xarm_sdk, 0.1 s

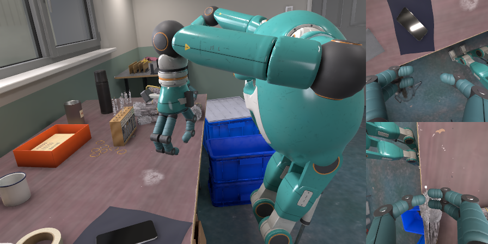R 367 -377 851, -34 26 -90, 92 -9 -37, 3, tips 0 -11 129, 12 9 130, -12 9 131. L 387 437 999, 2 -1 -100, -50 -87 0, 46, tips 0 32 130, 12 -31 131, -12 -31 131. Base. Camera 345 1010 1273, 5 -94 -35, -100 -2 -8
right.set_servo_cartesian([367.4, -377.1, 850.6, -157.6, -12.3, 79.4])
right.set_gripper_position(23)
right.move_thumb(0.0, -11.5, 129.2)
right.move_index(11.5, 9.2, 130.1)
right.move_middle(-11.5, 8.8, 130.6)
left.set_servo_cartesian([386.6, 437.4, 999.1, 180.0, -1.0, -30.1])
left.set_gripper_position(310)
left.move_thumb(0.0, 32.1, 129.8)
left.move_index(11.5, -31.0, 131.1)
left.move_middle(-11.5, -30.9, 130.7)
base.move(0.0, 0.0, 0.0)

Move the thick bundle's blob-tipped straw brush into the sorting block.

right.set_servo_cartesian([369.5, -369.4, 885.6, -159.8, -12.2, 79.1])
right.set_gripper_position(0)
right.move_thumb(0.0, -5.7, 125.7)
right.move_index(11.5, 4.4, 127.7)
right.move_middle(-11.5, 4.0, 128.3)
left.set_servo_cartesian([386.4, 437.4, 999.4, 180.0, -1.0, -30.1])
left.set_gripper_position(306)
left.move_index(11.5, -31.0, 131.0)
left.move_middle(-11.5, -31.0, 130.6)
base.move(0.0, -0.3, 0.0)
